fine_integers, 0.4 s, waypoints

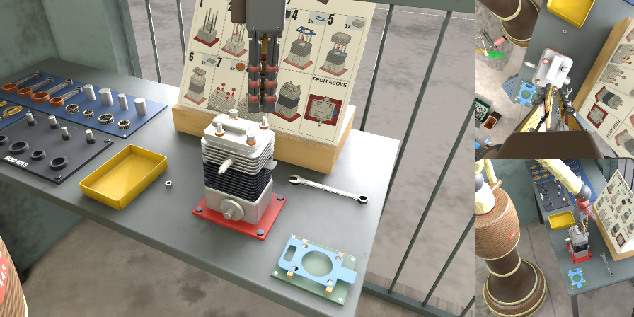R 604 163 251, 0 0 -100, 32 95 0, 12. Camera 403 -329 542, 24 75 -62, 95 -31 -1
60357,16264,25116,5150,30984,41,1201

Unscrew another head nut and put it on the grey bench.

52836,21031,25615,14498,27859,13,815
